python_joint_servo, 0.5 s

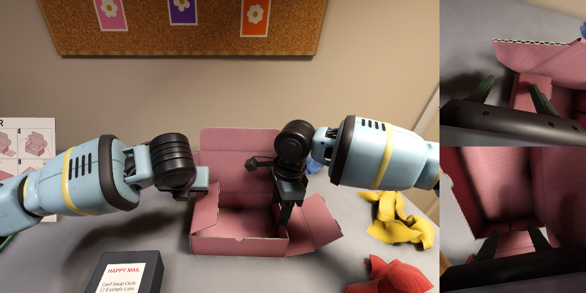R joints 125 31 -97 88 93 -85 -33, 565 -156 79, 1 -1 -100, 100 0 1, 60. L joints 112 25 -79 102 54 -90 72, 597 81 116, 53 0 -85, -2 -100 -1, 75. Torso joints 358. Base. Head 0 31. Camera 218 1 483, 85 0 -52, 0 -100 0
right.servo_j([2.183, 0.534, -1.698, 1.539, 1.632, -1.490, -0.568])
right.gripper.move(0.060)
left.servo_j([1.961, 0.442, -1.387, 1.778, 0.935, -1.563, 1.256])
left.gripper.move(0.075)
torso.move(0.358)
base.move(0.000, 0.000, 0.000)
head.move(0.000, 0.550)

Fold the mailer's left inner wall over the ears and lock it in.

right.servo_j([2.165, 0.526, -1.704, 1.514, 1.637, -1.485, -0.589])
left.servo_j([1.914, 0.354, -1.438, 1.712, 0.867, -1.521, 1.296])
left.gripper.move(0.076)
torso.move(0.357)
